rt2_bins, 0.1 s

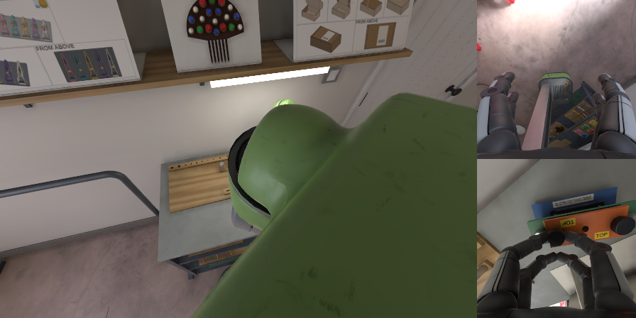R 215 -724 952, 0 0 -100, -97 -24 0, 20, tips 18 -18 147, 18 18 147, -18 7 143, -18 -6 142. L 47 569 1060, 0 0 -100, 100 -9 0, 126, tips 18 74 147, 18 -74 147, -18 -74 147, -18 74 147. Base. Head -60 52. Camera 69 -67 1666, 31 -54 -78, -87 -50 0

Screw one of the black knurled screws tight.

0 131 127 128 129 129 83 244 128 128 128 128 128 128 128 128 128 128 128 128 128 128 128 128 128 128 0 128 128 128 128 128 128 128 128 128 128 128 128 128 128 128 128 128
